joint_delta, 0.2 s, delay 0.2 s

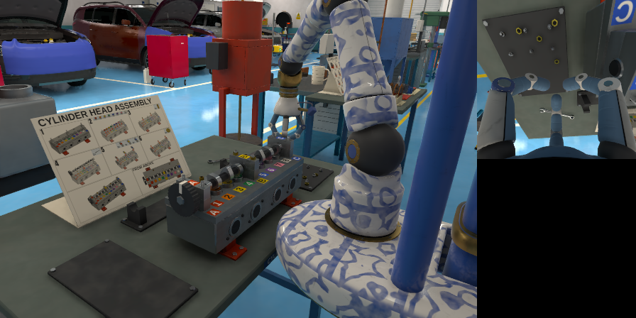R joints 38 25 -2 102 1 53 -94, 404 -294 140, -1 0 -100, 61 79 -1, 23, tips 0 -20 132, 17 10 133, -17 10 132. Torso joints 511. Base. Camera -86 712 507, 52 -77 -37, -82 -57 2

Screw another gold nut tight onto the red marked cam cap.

R565573583536438390266499t500501500i500500500m500500500 B500500500
